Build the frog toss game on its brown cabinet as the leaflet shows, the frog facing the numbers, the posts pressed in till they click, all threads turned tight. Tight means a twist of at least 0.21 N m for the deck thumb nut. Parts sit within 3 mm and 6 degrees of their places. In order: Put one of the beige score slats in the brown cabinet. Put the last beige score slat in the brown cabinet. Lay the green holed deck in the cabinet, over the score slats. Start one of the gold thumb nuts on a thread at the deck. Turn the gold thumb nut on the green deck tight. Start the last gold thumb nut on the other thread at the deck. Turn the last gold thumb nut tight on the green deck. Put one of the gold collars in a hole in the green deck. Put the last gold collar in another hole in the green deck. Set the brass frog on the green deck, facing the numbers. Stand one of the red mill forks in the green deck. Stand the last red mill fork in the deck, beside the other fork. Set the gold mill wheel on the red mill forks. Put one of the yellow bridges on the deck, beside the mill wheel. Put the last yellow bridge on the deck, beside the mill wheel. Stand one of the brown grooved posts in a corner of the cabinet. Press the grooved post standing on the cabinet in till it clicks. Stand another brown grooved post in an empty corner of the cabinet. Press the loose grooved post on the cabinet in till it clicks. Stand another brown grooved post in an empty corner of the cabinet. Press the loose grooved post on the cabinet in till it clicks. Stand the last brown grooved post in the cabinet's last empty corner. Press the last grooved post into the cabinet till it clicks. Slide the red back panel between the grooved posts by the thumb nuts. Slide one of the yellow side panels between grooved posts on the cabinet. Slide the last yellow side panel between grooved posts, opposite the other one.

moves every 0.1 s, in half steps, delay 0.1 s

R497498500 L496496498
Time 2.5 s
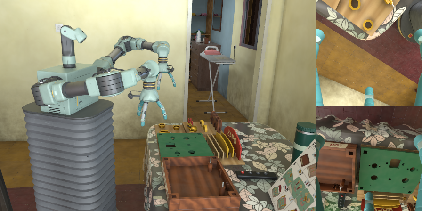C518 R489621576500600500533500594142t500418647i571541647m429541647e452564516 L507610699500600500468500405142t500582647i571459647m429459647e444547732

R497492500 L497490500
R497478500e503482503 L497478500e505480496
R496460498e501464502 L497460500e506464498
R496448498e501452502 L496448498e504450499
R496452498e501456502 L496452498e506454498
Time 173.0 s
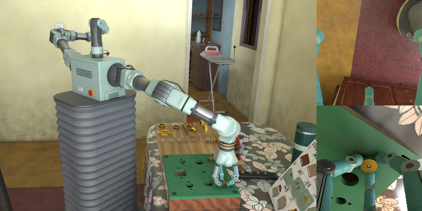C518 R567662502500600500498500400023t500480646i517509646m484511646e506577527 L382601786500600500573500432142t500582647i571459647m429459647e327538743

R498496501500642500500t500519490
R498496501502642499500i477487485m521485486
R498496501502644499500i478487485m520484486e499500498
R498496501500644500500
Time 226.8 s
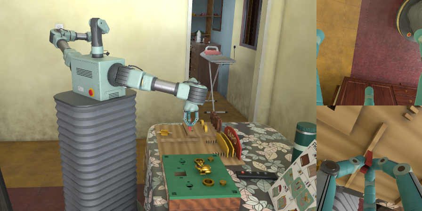C518 R548656643501600500507500400005t500485647i506505645m493505644e545590576 L382601786500600500573500432142t500582647i571459647m429459647e326538743

R470486332i491487492m508487492
R468486333
R469486335
R469486335i492487492m507487493
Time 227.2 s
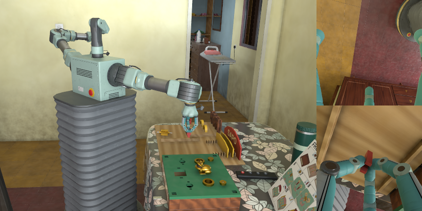C518 R543654615501600500507500400005t500485647i506505645m493505644e532581551 L382601786500600500573500432142t500582647i571459647m429459647e326538743

R469488335
R466486334i493486493e369422405
R468486333
R468486333
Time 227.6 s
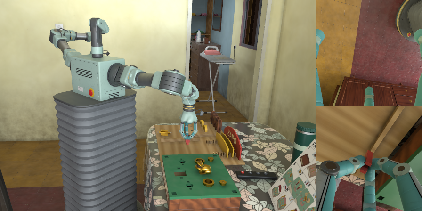C518 R538653588500600500507500400005t500484647i506504645m493505644e513567532 L382601786500600500573500432142t500582647i571459647m429459647e327538743

R468488333
R468486333t500519489i494486493m506487493e377448463
R469486335e384460471
R469486335
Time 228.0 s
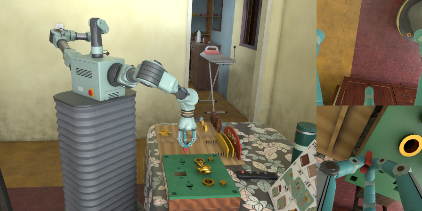C518 R533651561500600500507500400005t500484647i506504645m493505644e491556522 L382601786500600500573500432142t500582647i571459647m429459647e327538743

R468490333i495486493m505487494
R468492333e419484488
R469498340e433498490
R472502353e448510490
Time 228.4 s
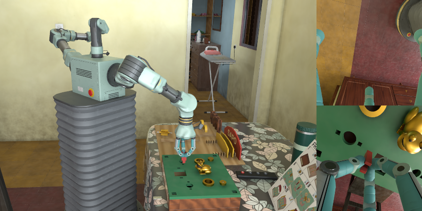C518 R529649533500600500507500400005t500484646i506504645m493504644e474551518 L382601786500600500573500432142t500582647i571459647m429459647e327538743

R476512381
R484518413
R490516449
hold
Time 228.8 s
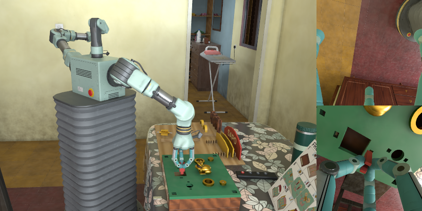C518 R525652513500600500507500400005t500484646i506504645m493504644e467554517 L382601786500600500573500432142t500582647i571459647m429459647e327538743

hold
hold
hold
Rt500520488m504487494
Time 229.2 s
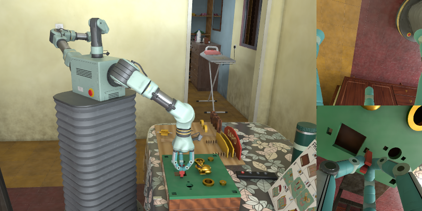C518 R525652513500600500507500400005t500484646i506504645m493504644e467554517 L382601786500600500573500432142t500582647i571459647m429459647e327538743

hold
R498498501
hold
hold
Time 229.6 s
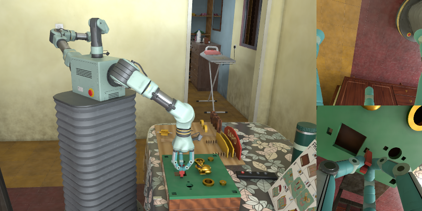C518 R525652513500600500507500400005t500484646i506504645m493504644e467554517 L382601786500600500573500432142t500582647i571459647m429459647e327538743

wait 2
R499500498503502500500
R500504497510506502500
R500508497511506501500
R500512497
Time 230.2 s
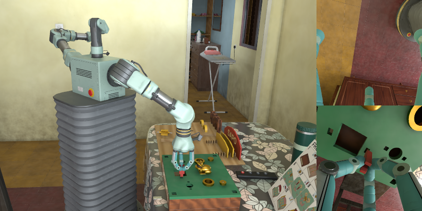C518 R525653513500600501506501400005t500484646i506504645m493504644e467555516 L382601786500600500573500432142t500582647i571459647m429459647e327538743

R499512498
R500512500
R500510500
R500512500
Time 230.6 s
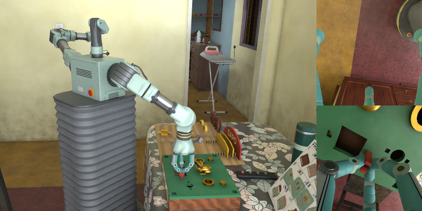C518 R525655513500600505505505400005t500484646i506504645m493504644e468557516 L382601786500600500573500432142t500582647i571459647m429459647e327538743

R499512498
R499512498
R500508500
R500504500
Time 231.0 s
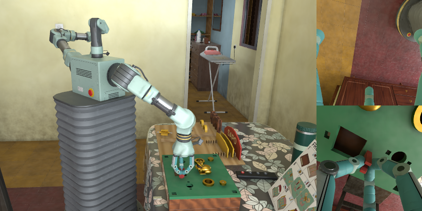C518 R525657513499600505505505400005t500484646i506504645m493504644e468558516 L382601786500600500573500432142t500582647i571459647m429459647e327538743

hold
hold
Rt500515493i496491496m504493497
Rt500504498i499497499m501497499
R500496500t500499500i501500500m499500500
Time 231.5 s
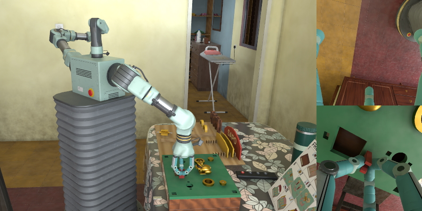C518 R525658513500600505505505400005t500484646i506504645m493504644e469559516 L382601786500600500573500432142t500582647i571459647m429459647e327538743

R499496498t500498500i502501500m498501500
R499494498t500497500i503502500m497502500
R499490498t500496499i505503500m495503500
R497472500t500495499i510505500m492504501
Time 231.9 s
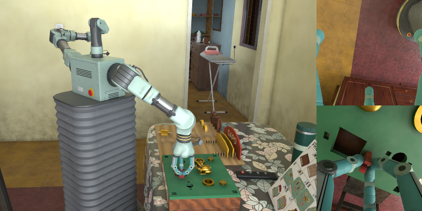C518 R525658513500600505505505400010t500481647i508505645m491506644e468558516 L382601786500600500573500432142t500582647i571459647m429459647e327538743

R499454506t500498500i509504501m493504502
R505442535t500501501m494503502
R509442572e502460512
R516458616e517468512
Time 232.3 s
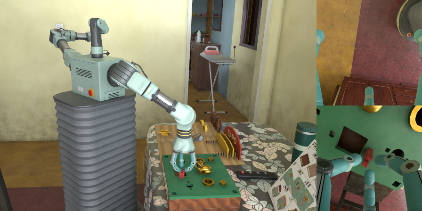C518 R526652514500600505505505400024t500477646i517510646m484510646e467554517 L382601786500600500573500432142t500582647i571459647m429459647e327538743

R522478642i501501501e537480511
R526494659498500501500e560490511
R525502665e576504511
R525508665e588516514
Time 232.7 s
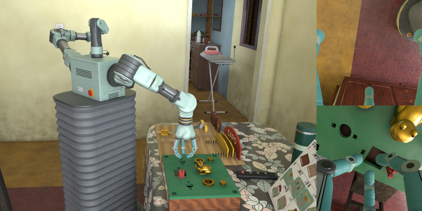C518 R529647539499600504505504400026t500479647i518511647m482510646e475550519 L382601786500600500573500432142t500582647i571459647m429459647e327538743

R525510665e599528518
R524510663e610538525
R524510663500500500500e622548533
R524510663e630558544
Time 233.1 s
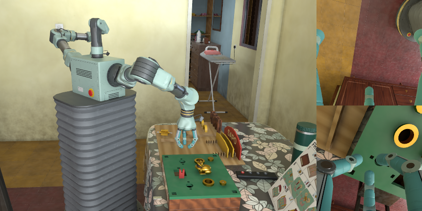C518 R533648563499600503505503400026t500479647i518511647m482510646e488553521 L382601786500600500573500432142t500582647i571459647m429459647e327538743

R525510665e637568559
R525510665e637578572
R525510665500500497500e635588584
R524510663
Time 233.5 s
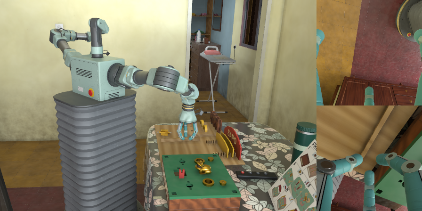C518 R537650590499600503505503400026t500479647i518511647m482510646e510564530 L382601786500600500573500432142t500582647i571459647m429459647e327538743

R525508665499500498500
R525510665
R524510666
R522510665
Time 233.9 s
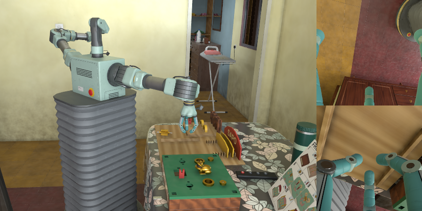C518 R541652617499600502505502400026t500479647i518511647m482510646e531579548 L382601786500600500573500432142t500582647i571459647m429459647e327538743

R522508665499498498500
R524508663
R524508663
R524510663
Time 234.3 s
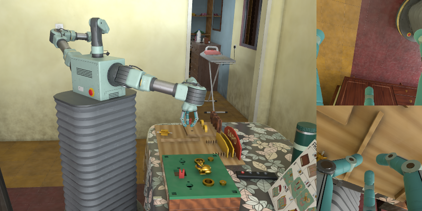C518 R546655648499600501505501400026t500479647i518511647m482510646e546593581 L382601786500600500573500432142t500582647i571459647m429459647e326538743

R525510665
R525512662499500498500
R525514662
R525518655
